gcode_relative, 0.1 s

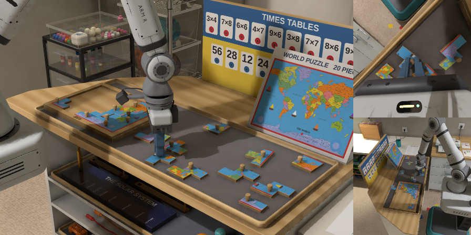R 407 -206 29, 0 1 -100, 57 82 0, 11. Base. Camera -355 -1034 667, 63 64 -44, 71 -71 0

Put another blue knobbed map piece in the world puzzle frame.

G91 G1 X0.0 Y0.0 Z9.0 A0.0 B0.0 C0.0 S6.4
